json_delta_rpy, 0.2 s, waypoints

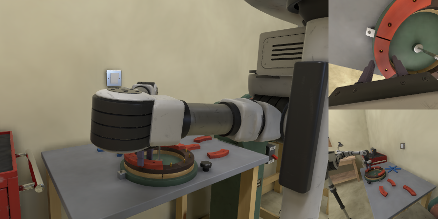R 587 139 75, 0 0 -100, 51 -86 1, 50. Base. Camera -7 499 351, 80 -58 -15, -59 -81 3

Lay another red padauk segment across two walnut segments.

{"arm": {"position": {"x": 0.2, "y": -16.4, "z": 16.7}, "rotation": {"roll": 0.0, "pitch": 0.0, "yaw": 2.5}}, "base": {"forward": 0.2, "left": 0.0, "turn_left": 0.0}}
